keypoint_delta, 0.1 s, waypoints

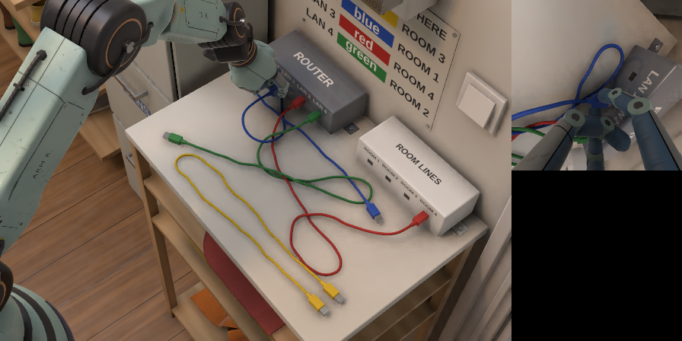R 31 1105 978, 36 90 23, 76 -43 49, 21, tips 0 28 102, 13 3 148, -13 4 147. Base. Camera 1149, 0 82 58, 100 0 0

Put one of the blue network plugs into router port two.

R504500503511494507490506493t500500500i488499495m511498495 B500499500
